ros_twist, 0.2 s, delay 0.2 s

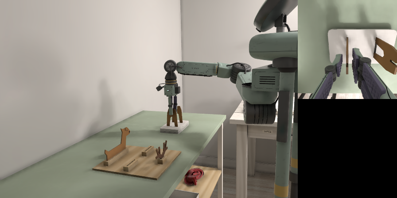R 728 -139 110, 0 0 -100, 21 -98 0, 20. Base. Camera -103 1152 452, 60 -78 -17, -80 -60 -4

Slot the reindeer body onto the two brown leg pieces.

twist: {linear: {x: -0.001, y: 0.056, z: 0.106}, angular: {x: -0.01, y: -0.01, z: 0.17}}
gripper: {position: 0.028}
cmd_vel: {linear: {x: 0.000, y: 0.000}, angular: {z: 0.00}}
